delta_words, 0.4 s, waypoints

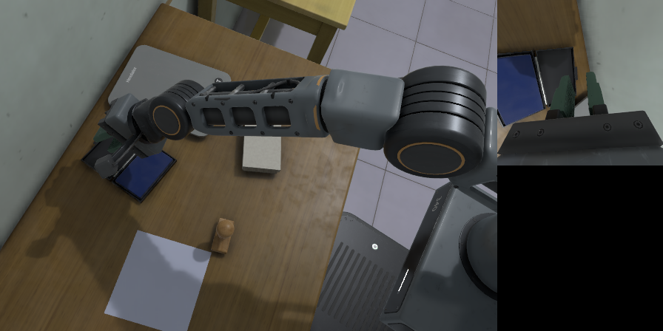R -155 647 321, -67 74 9, -69 -66 30, 20. Camera 733, 13 91 40, 99 -14 0

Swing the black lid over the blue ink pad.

R left 26 down 42 away 7 tipaway 0
